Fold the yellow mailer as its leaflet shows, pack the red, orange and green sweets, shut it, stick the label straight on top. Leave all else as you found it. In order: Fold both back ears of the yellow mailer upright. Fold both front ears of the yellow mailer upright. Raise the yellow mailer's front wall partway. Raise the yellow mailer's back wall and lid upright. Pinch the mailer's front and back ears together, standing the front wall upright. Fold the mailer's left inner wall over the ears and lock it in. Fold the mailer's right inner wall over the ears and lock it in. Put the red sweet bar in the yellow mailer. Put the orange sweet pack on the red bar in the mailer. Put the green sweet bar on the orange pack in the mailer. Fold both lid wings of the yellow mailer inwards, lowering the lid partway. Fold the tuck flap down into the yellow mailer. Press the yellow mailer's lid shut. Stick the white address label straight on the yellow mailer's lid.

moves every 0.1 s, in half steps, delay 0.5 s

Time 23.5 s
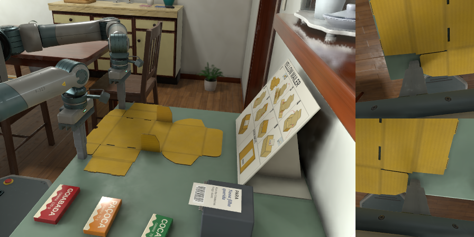C527 R430637445500600500482500402000e377575379 L445638535500600500483500402000e421572617

R500474509 L497474493
R501466513e505480506 L495466489
R500462515 L494464487
R501464517 L495464483
R501468517 L495468485
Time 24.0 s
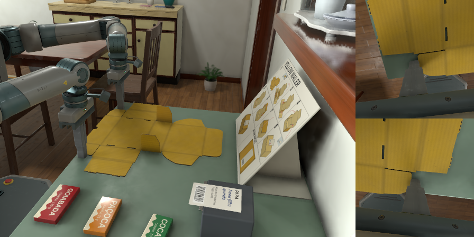C527 R429637447500600499483499402000e378575380 L445637534500600501483501401000e421571615

R499482503 L500484500
R495502485 L503502516
R496528480 L503530523
R495548485 L500548515
R497542499 L496544502
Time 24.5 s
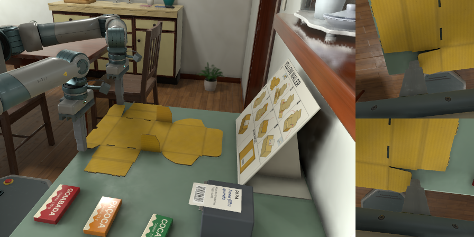C527 R429630448500600499483499402000e379570382 L444630533500600501483501402000e422567614

R500522511504500498500 L497522488497500499500
R502492519516500497500 L495494483486500502500
R501472522531500495500 L494472481469500505500
R502460530542500492500 L492460473458500508500e476514554
R506454543546500490500 L490454458453500508500
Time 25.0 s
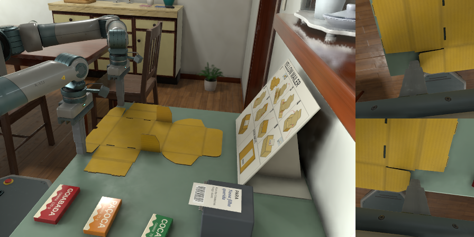C527 R429636446500600500483500401000e377574379 L445636535500600500483500402000e421571616

R510456572542500492500e485512487 L485456432458500508500
R515466598534500493500 L481466403466500507500
R520494614523500497500 L479494389477500503500
R519514607 L481514393
R514534590 L482532410
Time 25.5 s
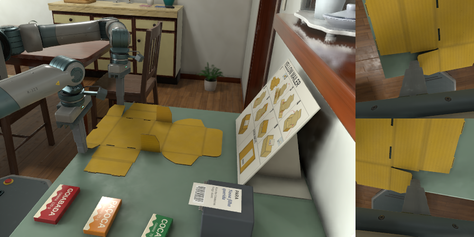C527 R430631449503598518483519403000e371576374 L444631531497598482483482403000e418573623

R509544570 L484544430
R505536541 L490536458
R501522522 L493520479
hold
R498498501 L496496502
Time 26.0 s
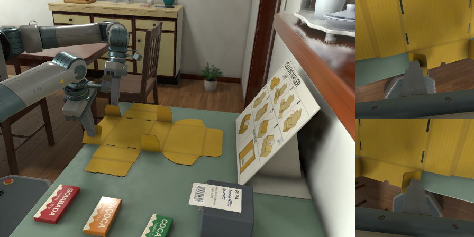C527 R433630469505594533484534407000e378579380 L441630512494594467484467407000e422576615

R496474491 L499472513
R494444476498500501500 L502444525503500501500
R493418466486500502500 L505420535514500498500e498436496
R487410462471500504500 L512412536530500493500
R469430470464498512500 L547432523536498482500
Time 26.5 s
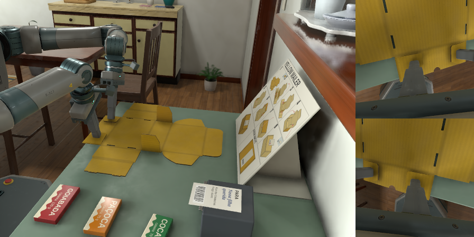C527 R434635474506594534483534407000e381581383 L440635506494594467484466407000e424579611

R445458479463498516500 L587462507536498473540
R430484485468498521500 L615492493533496466540
R423500490470498520500 L622514483529496461540
R435528492477498517500 L603548470518496457540e515502430
R448552497483498512500e512512512 L574576460507498457540e513526450
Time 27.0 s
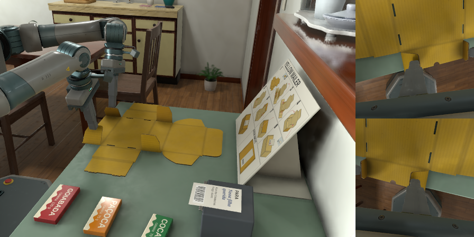C527 R432621469504597523483523404000e382571385 L442622512497598478483478404000e424567608

R469550499 L544568465501500469540
L519542478498500481539
R494510501 L505514491
hold
hold
